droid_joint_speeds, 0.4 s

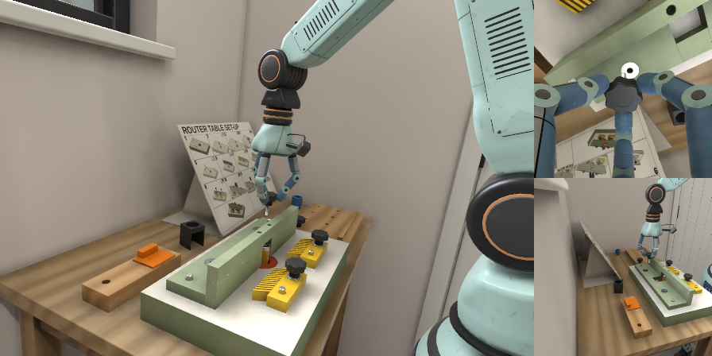R joints 22 3 116 5 51 -48, 353 -144 123, 0 -1 -100, 92 40 0, 30, tips 0 -23 146, 20 11 147, -20 12 146. Torso joints 171. Base. Camera 167 481 312, 29 -93 -23, -94 -32 10

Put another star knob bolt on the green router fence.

[-0.64, -0.07, 0.00, -0.14, 0.03, -0.59, 0.89, 0.000, 0.000, 0.000, 0.000, 0.000, 0.000, -0.004, -0.002, 0.002, 0.000, 0.000, 0.000, 0.000]
